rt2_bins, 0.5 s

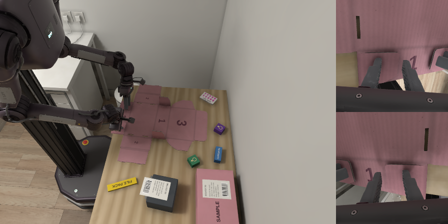R 301 -47 29, 8 40 -91, -16 -90 -41, 35. L 324 78 29, -7 -40 -91, -17 -90 40, 35. Base. Camera 505 -767 1014, 3 62 -78, 100 -5 0

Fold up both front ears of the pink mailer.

0 129 127 149 121 129 128 174 130 128 150 137 126 128 174 128 128 128
